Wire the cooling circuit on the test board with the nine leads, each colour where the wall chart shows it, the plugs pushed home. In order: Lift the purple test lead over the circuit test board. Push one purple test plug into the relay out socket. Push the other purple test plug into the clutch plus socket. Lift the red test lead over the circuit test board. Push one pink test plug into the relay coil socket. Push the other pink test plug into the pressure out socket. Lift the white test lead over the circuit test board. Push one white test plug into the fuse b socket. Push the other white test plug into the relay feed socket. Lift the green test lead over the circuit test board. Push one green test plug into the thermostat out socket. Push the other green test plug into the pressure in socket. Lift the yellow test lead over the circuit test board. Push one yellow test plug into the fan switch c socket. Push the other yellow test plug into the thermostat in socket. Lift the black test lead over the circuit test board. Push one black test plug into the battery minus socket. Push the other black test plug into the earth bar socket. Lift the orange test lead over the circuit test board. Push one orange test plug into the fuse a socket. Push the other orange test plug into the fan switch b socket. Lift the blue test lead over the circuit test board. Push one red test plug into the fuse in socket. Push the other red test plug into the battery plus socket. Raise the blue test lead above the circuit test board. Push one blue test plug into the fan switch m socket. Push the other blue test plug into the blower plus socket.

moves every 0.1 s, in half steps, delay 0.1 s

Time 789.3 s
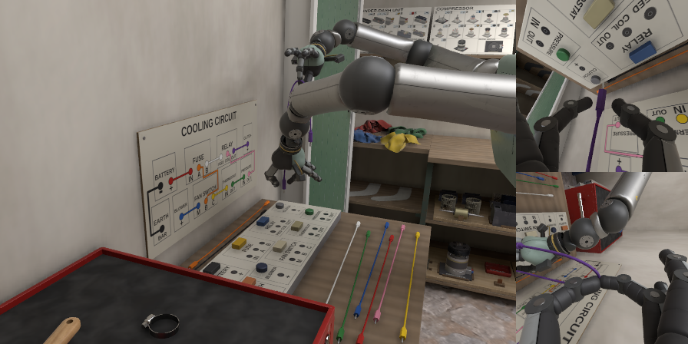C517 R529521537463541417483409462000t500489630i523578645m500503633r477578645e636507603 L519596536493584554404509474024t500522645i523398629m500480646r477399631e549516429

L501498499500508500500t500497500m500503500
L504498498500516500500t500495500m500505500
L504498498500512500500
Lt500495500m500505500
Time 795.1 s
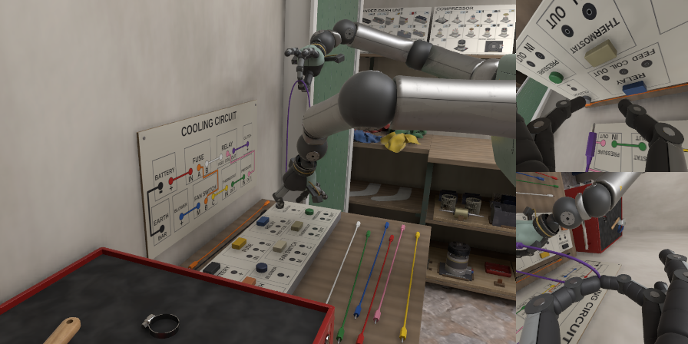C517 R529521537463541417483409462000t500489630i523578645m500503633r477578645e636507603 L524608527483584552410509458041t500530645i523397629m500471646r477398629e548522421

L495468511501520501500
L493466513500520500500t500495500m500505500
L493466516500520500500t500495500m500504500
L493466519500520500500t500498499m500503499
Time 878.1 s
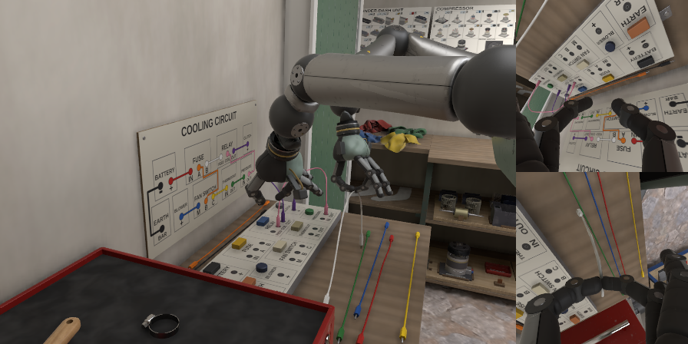C517 R562586495511594467572470438000t500491628i523579645m500506631r477577645e604497573 L508578454488583554407509465023t500521645i523398629m500480647r477400631e567511360

R491404480480526492500i500499500e523488522
R489408479480526492500e520490519
R485414483478526491500t500507496e518500519
R478424491478526491500e515506519
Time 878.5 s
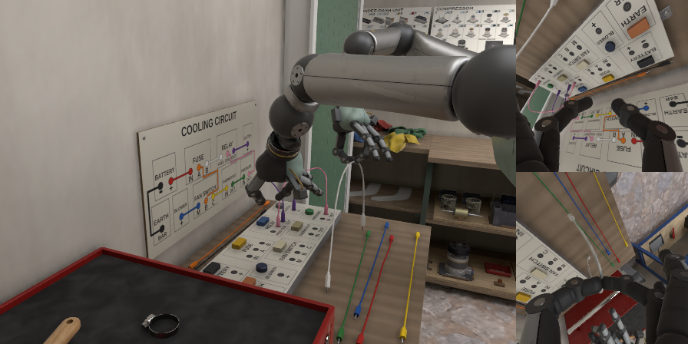C517 R560565490508587451557455431000t500491628i523577645m500506631r477577645e609495579 L508578454488583554407509465023t500521645i523398629m500480647r477400631e567511360

R470430497480528492500
R467438500480528492500
R462444503477526492500
R458448507477526492500
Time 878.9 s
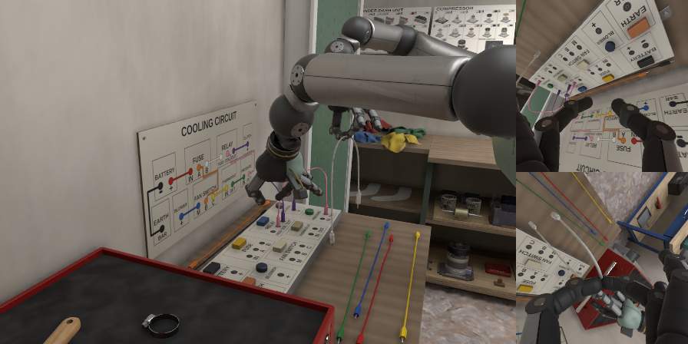C517 R553550488502578437538441429000t500491628i523577645m500506631r477577645e612496583 L508578454488583554407509465023t500521645i523398629m500480647r477400631e567511360

R455454513480526492500
R451458514480528492500
R450462516480528492500
R448464517480526492500
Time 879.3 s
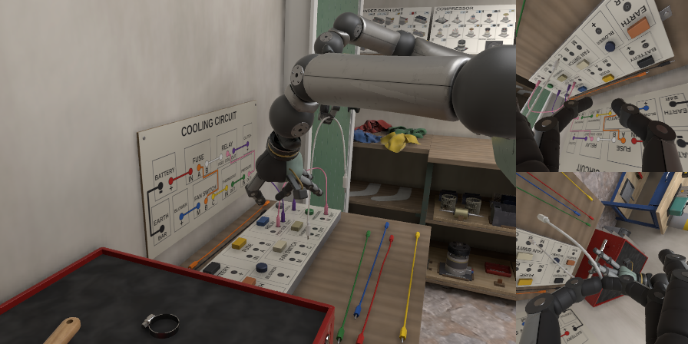C517 R542539490493567426520428433000t500491628i523577645m500506631r477577645e613501586 L508578454488583554407509465023t500521645i523398629m500480647r477400631e567511360

R444466519479528494500
R444466519479528494500
R447466519480526492500
R445464517480528492500 L504500504
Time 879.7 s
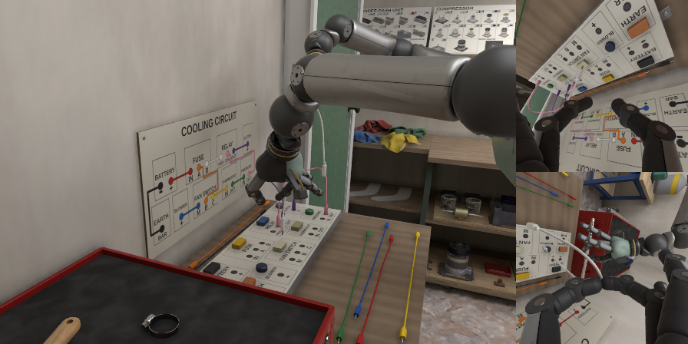C517 R530531494481555419503418443000t500491628i523577645m500506631r477577645e613506588 L508578454488583554407509465023t500521645i523398629m500480647r477400631e567511360

R451468514481526493500e494512497 L508514521500498500500
R455470516483524495500 L510530542500496500500
R461474515484520496500 L515544560500496500500
R469480512487516496500 L518550572500494500500e467512543
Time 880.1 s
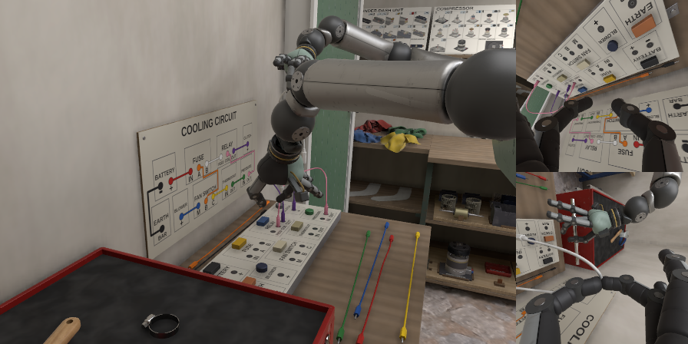C517 R518524497468545417488411456000t500491628i523577645m500506631r477577645e612509588 L509581458487584553407509463023t500521645i523398629m500480647r477400631e565513362

R486488506493510499500 L516554576501494501500e465514552
R499494501 L515552572500494503500
L511552570501494501500
L505550571501494501500
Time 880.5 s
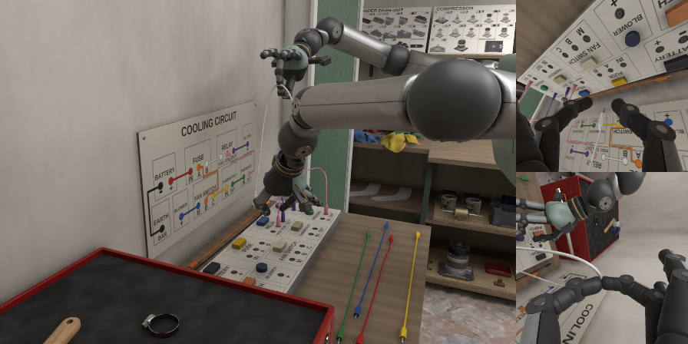C517 R513522499462541417483409463000t500491628i523577645m500506631r477577645e611511588 L512593474485584553409509459024t500521645i523397629m500480647r477400631e558516372

L496546562
L489536553
L487528543
L490520531
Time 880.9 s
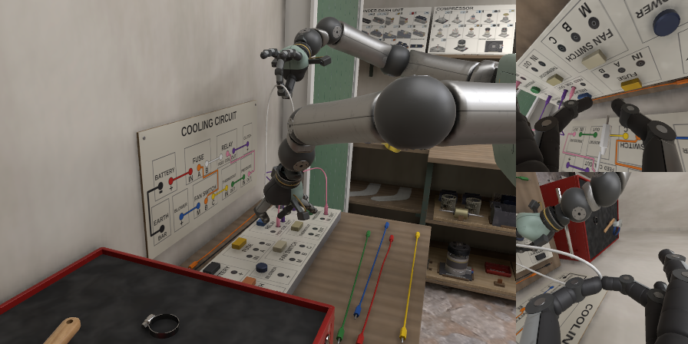C517 R513522499462541417483409463000t500491628i523577645m500506631r477577645e611511587 L511603487483583552410509457024t500521645i523397629m500480647r477400631e553521384

L495510514
L502502504500500500500
hold
R503498500
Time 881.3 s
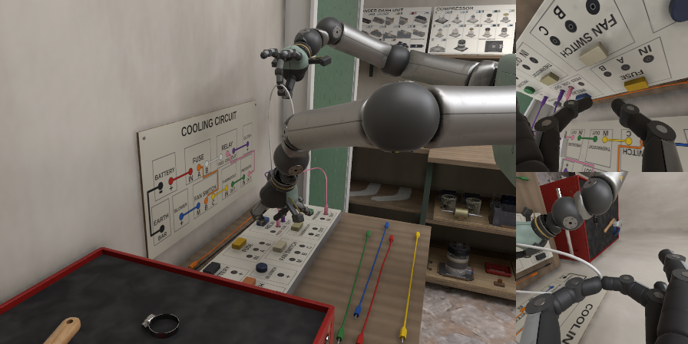C517 R513522499462541417483409463000t500491628i523577645m500506631r477577645e611511588 L509606492483584552410509457024t500521645i523397629m500480647r477400631e551523389

hold
hold
L500498497
hold
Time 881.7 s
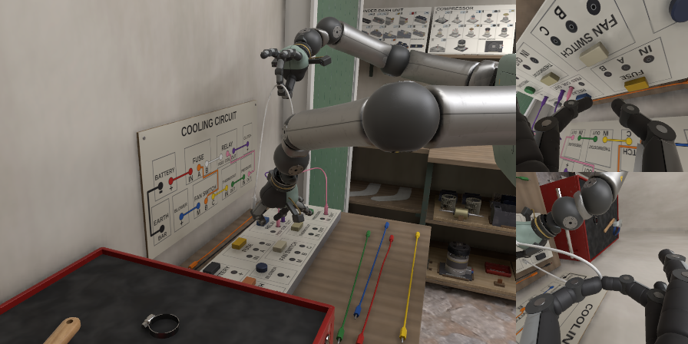C517 R513522499462541417483409463000t500491628i523577645m500506631r477577645e611511588 L509606492483584552410509457024t500521645i523397629m500480647r477400631e551523389

hold
hold
hold
hold
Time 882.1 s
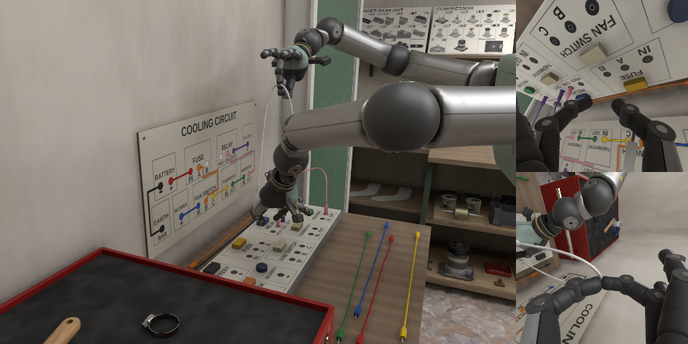C517 R513522499462541417483409463000t500491628i523577645m500506631r477577645e611511588 L509606491483583552410509457024t500521645i523397629m500480647r477400631e551523389

hold
hold
hold
hold
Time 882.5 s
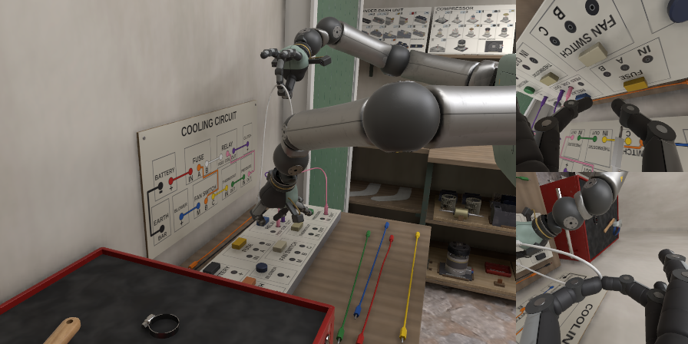C517 R513522499462541417483409463000t500491628i523577645m500506631r477577645e611511588 L509606491483583552410509457024t500521645i523397629m500480647r477400631e551523389

hold
hold
hold
hold
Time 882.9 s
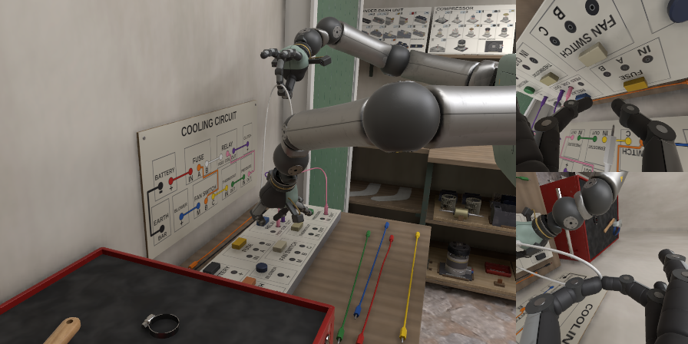C517 R513522499462541417483409463000t500491628i523577645m500506631r477577645e611511588 L509606491483583552410509457024t500521645i523397629m500480647r477400631e551523389

hold
hold
hold
hold
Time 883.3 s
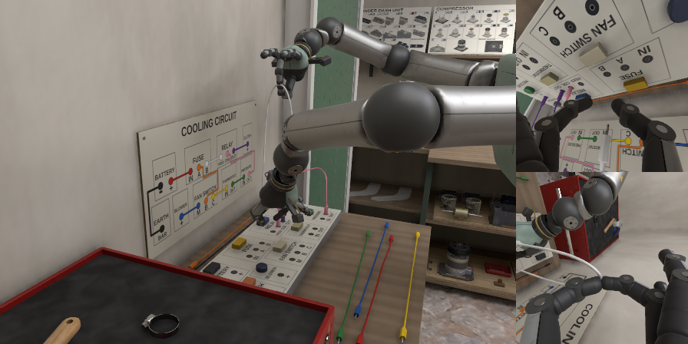C517 R513522499462541417483409463000t500491628i523577645m500506631r477577645e611511588 L509606491483583552410509457024t500521645i523397629m500480647r477400631e551523389

hold
hold
hold
hold
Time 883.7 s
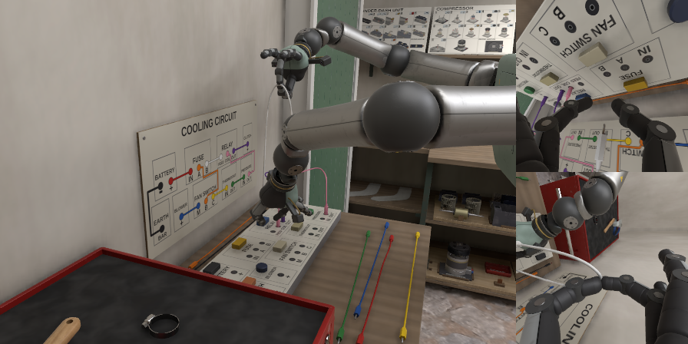C517 R513522499462541417483409463000t500491628i523577645m500506631r477577645e611511588 L509606491483583552410509457024t500521645i523397629m500480647r477400631e551523389

hold
hold
hold
hold
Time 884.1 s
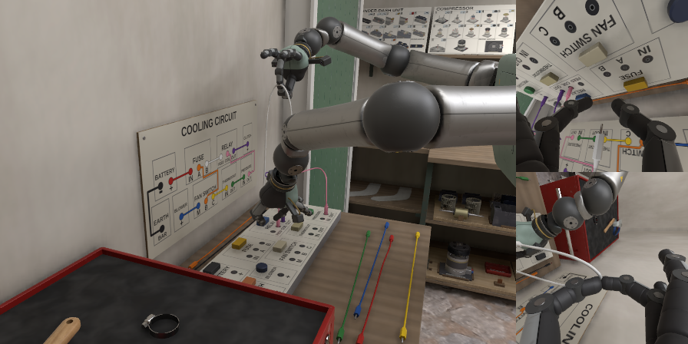C517 R513522499462541417483409463000t500491628i523577645m500506631r477577645e611511588 L509606491483583552410509457024t500521645i523397629m500480647r477400631e551523389

hold
hold
hold
hold
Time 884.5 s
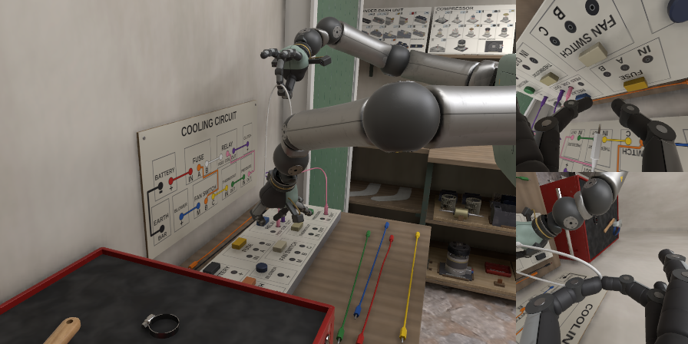C517 R513522499462541417483409463000t500491628i523577645m500506631r477577645e611511588 L509606491483583552410509457024t500521645i523397629m500480647r477400631e551523389

hold
hold
hold
hold
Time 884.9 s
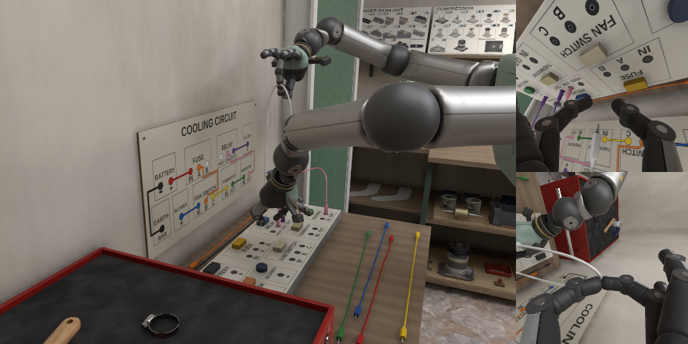C517 R513522499462541417483409463000t500491628i523577645m500506631r477577645e611511588 L509606491483583552410509457024t500521645i523397629m500480647r477400631e551523389

hold
L499490499500514500500
L494482500500528500500e496484513
L492480503500534500500e495478523
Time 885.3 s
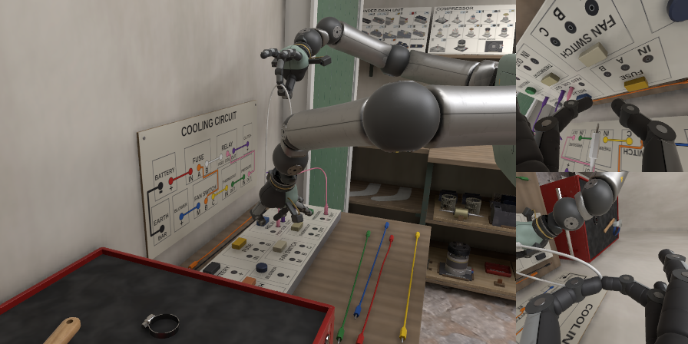C517 R513522499462541417483409463000t500491628i523577645m500506631r477577645e611511588 L509606491485584553408509461024t500521645i523397629m500480647r477400631e551523389

L490480505500536500500e492484529
L492478503500538500500
L492478503500538500500
L493480504500536500500
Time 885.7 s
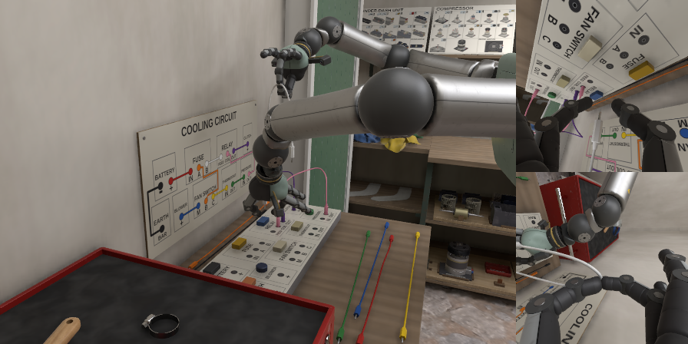C517 R513521499462541417483409463000t500491628i523577645m500506631r477577645e611511588 L506601492500583555401509487024t500521645i523397629m500480647r477400631e550518394

L492476509500536500500
L493476510499536501500
L496476516499534501500
L504480525500522500500
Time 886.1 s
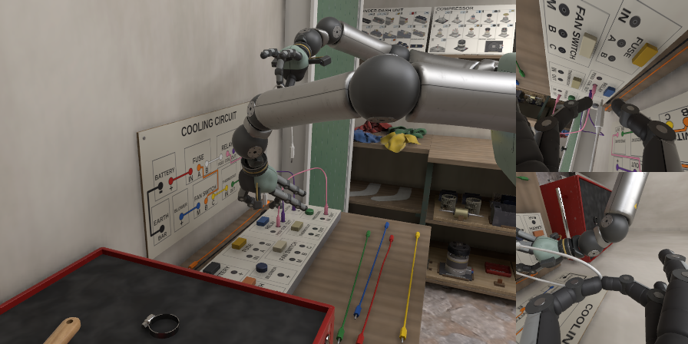C517 R513522499462541417483409463000t500491628i523577645m500506631r477577645e611511588 L504597494515584553402509515024t500521645i523397629m500480647r477400631e549514405

L508484529
L508492515
hold
hold
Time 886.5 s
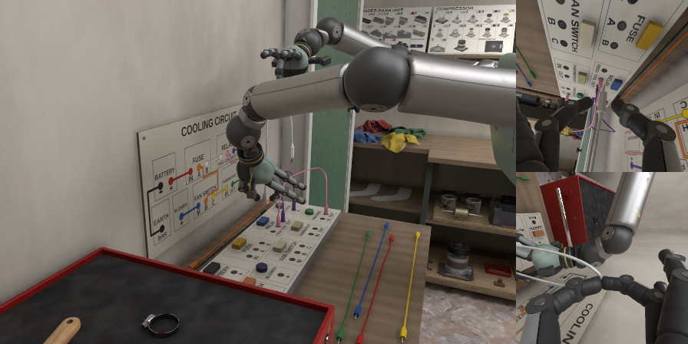C517 R513522499462541417483409463000t500491628i523577645m500506631r477577645e611511588 L505594499521584551403509525024t500521645i523397629m500480647r477400631e548512412

hold
L503498506t500499500m500502500r500498498
L505498510t500496500m500505500
Lm500505500
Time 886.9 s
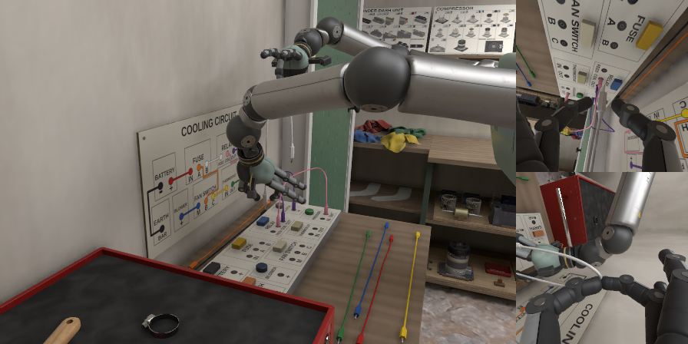C517 R513522499462541417483409463000t500491628i523577645m500506631r477577645e611511588 L505594499521584551403509524023t500521645i523397629m500480647r477400631e548512413

Lt500496500m500505500r500497497
Lt500496500m500506500
Lt500496500m500505500
L501500499t500496500m500506500
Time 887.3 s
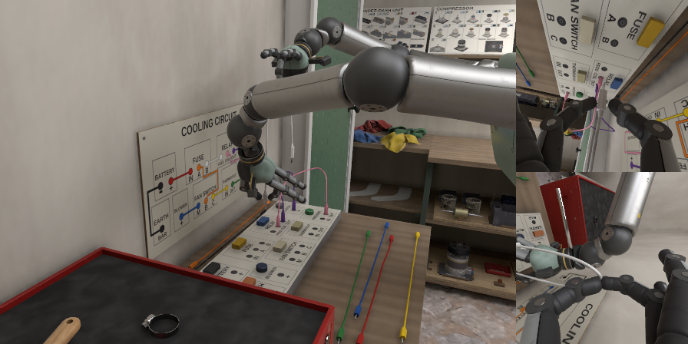C517 R513522499462541417483409463000t500491628i523577645m500506631r477577645e611511588 L505594500520584551403509524013t500517645i523397629m500486647r477401632e548512413

R503500500 L503502500t500496500m500506499
R501514499 L503512500501492501500t500496499m500507497r500497497
R501530499 L501522499501482501500t500487494i500505504m500521489r500499499
R499542499 L498532496500476500500t500478488i500506505m500533479r500502502
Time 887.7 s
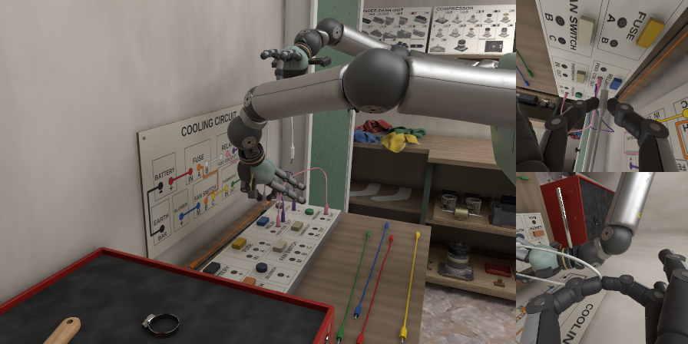C517 R513523499462541417483409463000t500491628i523577645m500506631r477577645e611511588 L505595500519583552403508522007t500515645i523397629m500490647r477401632e548513412

R497544497 L499536499501472499500t500476486i500506505m500535476r500505504
R497548500 L500542497503470500500t500476487i500506505m500536476r500506504
R499548499 L500544497501472501500i500506505r500506504
R500548497 L500546500501478501500i500507505r500506504
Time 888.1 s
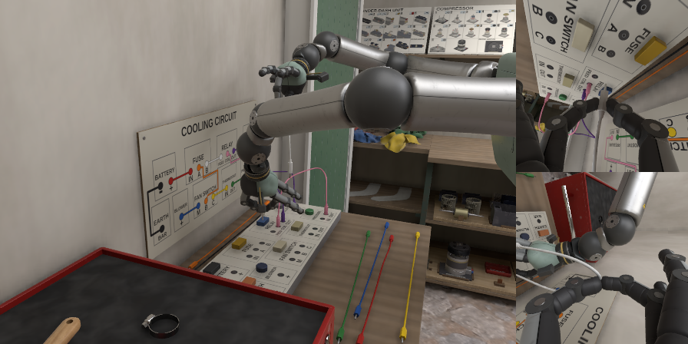C517 R512533499462541417483409463000t500491628i523577645m500506631r477577645e611517588 L504604500508583555400509502003t500512644i523404635m500491646r477406637e548520405

R500548500 L501548499501486501500i500507504r500507504
R501544501 L503542500
R503532500 L503534500500498500500i500506503r500505503
R504516498 L503518500i500507504r500505503
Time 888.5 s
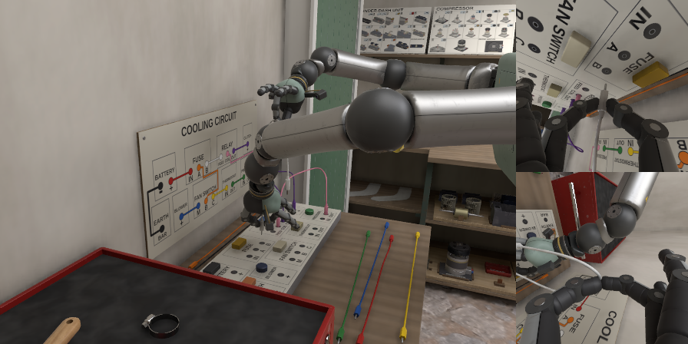C517 R511544499462541417483409463000t500491628i523577645m500506631r477577645e611522589 L504614500501583556401508491003t500512644i523413640m500491646r477414641e548527403

R503504500
Li500506503
hold
L501498499
